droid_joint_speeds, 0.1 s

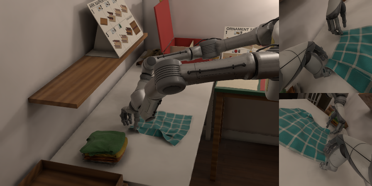R joints 63 23 -56 52 98 -62 -62, 742 -55 29, 0 4 -100, 4 100 4, 43, tips 14 21 134, 25 80 135, 7 80 135, -11 81 131. L joints 80 46 -120 85 17 -12 93, 721 145 34, 3 -2 -100, -83 56 -4, 43, tips 14 -21 134, 25 -80 135, 7 -80 136, -11 -81 132. Torso joints 745. Base. Camera 125 1362 888, 37 -82 -45, -92 -39 -4

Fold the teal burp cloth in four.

[0.03, 0.11, 0.02, 0.22, -0.02, -0.05, 0.18, 0.58, 0.000, 0.000, 0.000, 0.000, 0.000, 0.000, 0.000, 0.000, 0.000, 0.000, 0.000, 0.000, 0.18, 0.06, -0.10, 0.10, 0.09, 0.08, -0.03, 0.59, 0.000, 0.000, 0.000, 0.000, 0.000, 0.000, 0.000, 0.000, 0.000, 0.000, 0.000, 0.000, 0.000, 0.000, 0.000, 0.00]
